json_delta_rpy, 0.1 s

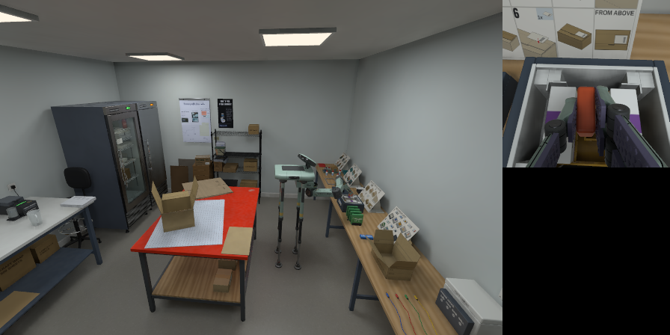R 725 88 1005, 67 1 -75, 1 -100 -1, 17. Base. Camera -295 -2616 2255, -8 94 -33, 100 8 0

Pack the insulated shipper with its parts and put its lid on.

{"arm": {"position": {"x": 1.0, "y": -2.1, "z": -2.1}, "rotation": {"roll": 0.2, "pitch": 0.0, "yaw": -0.1}, "grip": 0.07}}
